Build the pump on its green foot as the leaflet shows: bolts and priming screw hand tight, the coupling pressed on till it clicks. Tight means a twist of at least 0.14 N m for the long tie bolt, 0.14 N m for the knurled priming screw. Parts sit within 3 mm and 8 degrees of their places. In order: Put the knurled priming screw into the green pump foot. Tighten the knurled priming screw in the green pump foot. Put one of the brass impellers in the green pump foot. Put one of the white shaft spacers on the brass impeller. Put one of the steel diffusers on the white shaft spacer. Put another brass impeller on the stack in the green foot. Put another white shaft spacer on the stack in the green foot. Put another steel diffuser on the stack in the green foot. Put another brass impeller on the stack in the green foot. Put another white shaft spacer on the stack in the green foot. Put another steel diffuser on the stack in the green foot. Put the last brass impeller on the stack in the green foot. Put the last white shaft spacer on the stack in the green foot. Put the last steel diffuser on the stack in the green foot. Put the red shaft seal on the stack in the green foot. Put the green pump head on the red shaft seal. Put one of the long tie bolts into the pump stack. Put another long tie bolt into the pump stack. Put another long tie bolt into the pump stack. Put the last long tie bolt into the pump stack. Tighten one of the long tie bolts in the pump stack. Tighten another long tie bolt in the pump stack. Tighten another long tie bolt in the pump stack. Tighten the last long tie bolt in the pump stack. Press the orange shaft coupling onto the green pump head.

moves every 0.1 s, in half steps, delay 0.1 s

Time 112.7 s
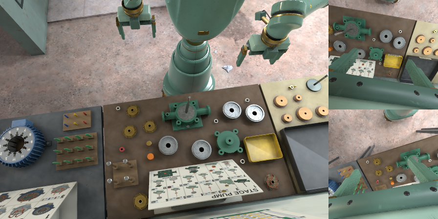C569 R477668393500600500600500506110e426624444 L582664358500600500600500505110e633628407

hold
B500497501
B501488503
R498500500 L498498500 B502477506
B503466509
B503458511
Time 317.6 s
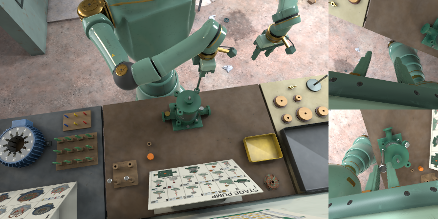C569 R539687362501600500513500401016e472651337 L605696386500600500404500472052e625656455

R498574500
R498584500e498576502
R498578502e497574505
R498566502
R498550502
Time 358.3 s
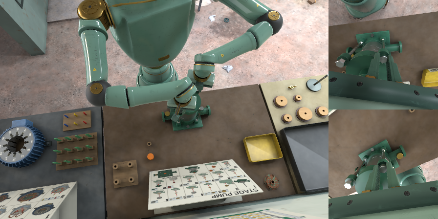C569 R520722334500600499404500529016e447661329 L538721359500600500591500459016e601660397

R499502504500598498500 L501502504500612500500
R499502504502598498500 L501502504500610500500
R499502504502598498500 L501502504502610500500e497536504
R499502504500598500500 L502502502502610500500
R499500504500598500500 L502502502502612500500
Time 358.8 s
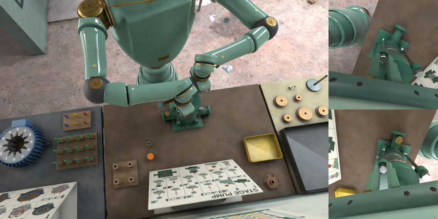C569 R520722334500600500462500593016e448654328 L538721360500600500515500401016e600668398

R499500504500598498500 L502502502500612500500
R499498504500598498500 L502500502500610500500e495534505
R499498504500598498500 L502498502500610500500
R499496504500598500500 L502498502500612500500
R499494504500598500500 L502496502502612500500e491532504
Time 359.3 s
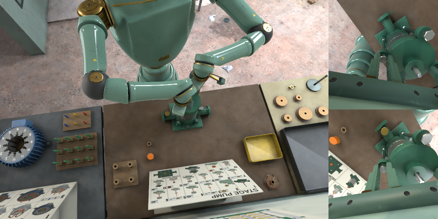C569 R520722334500600500548500588016e449647329 L538721360500600500425500434016e599675399

R499494504500598498500 L502496502502610500500
R499492506500598498500 L500494502500610500500
R499492506500590498500e512464509 L500494502500604500500
R499492506500558500500 L500494502500566500500
L500494502500526500500
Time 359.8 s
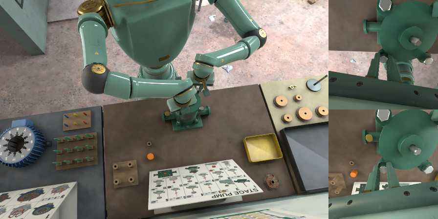C569 R520722334500600500596500529016e452640331 L538721360500600500401500516016e597683400

hold
hold
R499494504500454500513 L500496502498452500513
R499494504502406500500 L500496502498406500500e510476500
R500496502500384500500 L500498502500386500500
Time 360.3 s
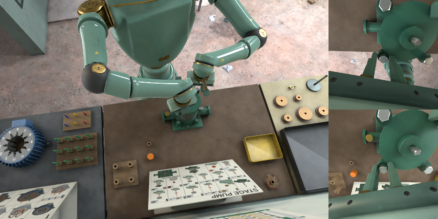C569 R520721334500600500583500555029e450642330 L538721360500600500401500486029e597680400

R500500498500384502500 L500502500500384500500
R500502498500384502500 L502502500500384500500
R500500500500384502500 L502500500500384500500e509470498
R498500502500386500500 L500498502500384500500
R498498502500386500500 L498498502500384500500
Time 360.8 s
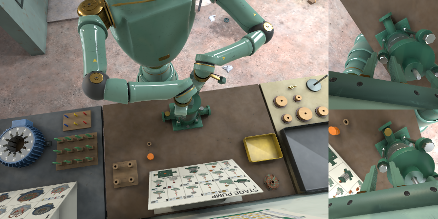C569 R520721334500600500494500600029e448651329 L539721360500600500462500407029e600672399

R500500500500386500500 L500498502500386500500e507470497
R500500500500386502500 L500500500500386500500
R500500500498384502500 L500500500500384498500
R500498500498384500500 L500498500500384498500
R500500502500386500500 L500498502500386500500e502472498
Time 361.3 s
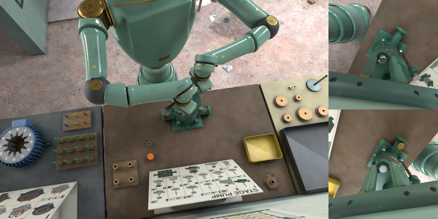C569 R520721334500600500410500544029e447659328 L539721360500600500561500421029e600663397

R500500500500386502500 L500498502500386500500
R500500500500384502500 L500498502500384500500
R500498500500386502500 L500498500500386500500
R498500502500386502500 L500498500500386500500e498472498
R500500502500384500500 L500498502500384500500
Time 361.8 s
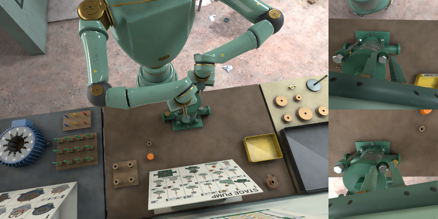C569 R520721334500600500416500446029e446667329 L539721360500600500599500512029e600655397

R500500502500384500500 L500500502498384500500
R500498500500400502471 L500498500498400500471
R500500502500474500500 L498498502500474500500
R500500500500554500500 L502498502500554500500
R500500500500596500500 L502498502502596500500e509534506
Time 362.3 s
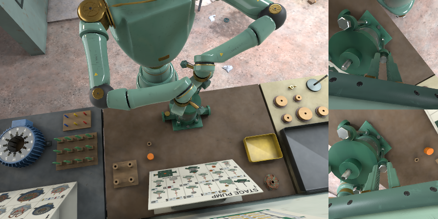C569 R520721334500600500448500415016e446670330 L538721360500600499584500554016e600651396

R500500500498606500500 L502498502502606500500
R500500500498608500500e501476496 L502498502500608500500
R500500500498608498500 L502498502500608500500
R500498500498606498500 L502498502500606500500
R498498500500606500500 L502498502500606500500
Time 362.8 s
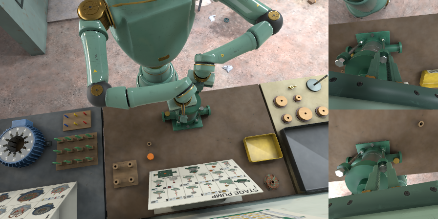C569 R520722334500600500400500492016e446664329 L538721360500600500593500463016e601659397

R498498500500606500500 L502498502502608500500
R498498500500606500500 L502498502502608500500e499532504
R498498500498606500500 L502498502500608500500
R498498500498606500500 L502500502500606500500
R498498500498606498500 L502500502500606500500
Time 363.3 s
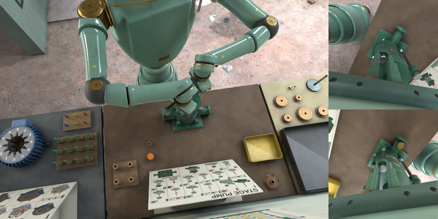C569 R520722334500600500436500577016e447656328 L538721360500600500524500403016e600666398

R498498502500606498500 L502500502500606500500e497534505
R498498502500606500500 L502500502502606500500
R498498502500606500500 L502500502502606500500
R498498502500606500500 L502500502500606500500
R498498502500606500500 L502500502500606500500e494536507
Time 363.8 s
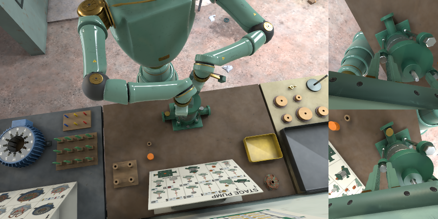C569 R520722334500600500525500597016e449649329 L538722360500600500435500424016e599674399

R498498502500606500500 L502500502500606500500
R497498504500606500500 L502500502500606500500
R497498504500606500500 L502500502502606500500e489534506
R499498504500598500500 L502500502502600500500
R499498504500562500500 L502500502500564500500
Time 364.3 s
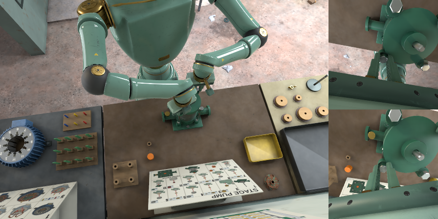C569 R520722333500600500589500545016e451642330 L538722360500600500400500499016e597681400

R499498504500526500500
L502500502500504500500
hold
hold
R500498502500452500513 L502498502500454500513
R500498502500406500500 L502498502500406500500
